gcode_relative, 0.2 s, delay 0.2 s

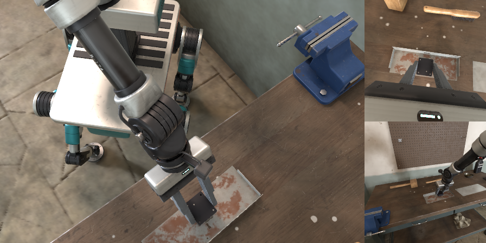R 538 345 938, 33 36 -87, 74 -67 0, 50. Camera 690 327 1742, -40 -6 -92, -15 99 0

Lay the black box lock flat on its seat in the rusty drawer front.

G91 G1 X0.2 Y0.4 Z-0.2 A0.0 B0.0 C0.0 S39.6
